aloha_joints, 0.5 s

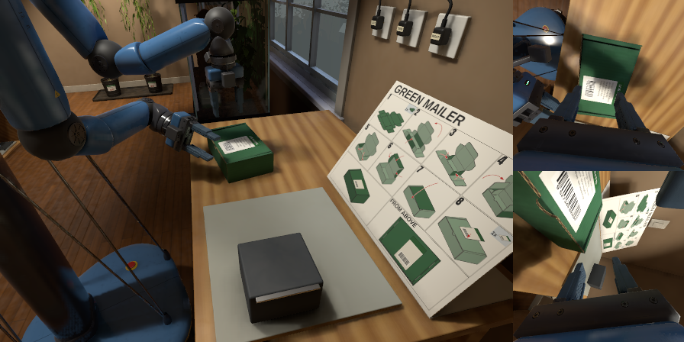R joints -52 -3 84 111 105 -4, 395 -139 872, 52 -80 -29, 41 -6 91, 50. L joints -33 24 87 0 -110 -66, 493 -50 926, 0 0 -100, 99 -14 1, 61. Torso joints 724. Base. Camera 180 -774 1239, 40 72 -56, 86 -50 -3
[-0.573, 0.414, 1.520, -0.001, -1.928, -1.143, 0.65, -0.908, -0.056, 1.469, 1.929, 1.839, -0.062, 0.53, 0.724, 0.000, 0.000, 0.000]

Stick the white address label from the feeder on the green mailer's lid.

[-0.569, 0.417, 1.521, -0.001, -1.935, -1.146, 0.75, -0.908, -0.056, 1.467, 1.929, 1.839, -0.061, 0.53, 0.724, 0.000, 0.000, 0.000]
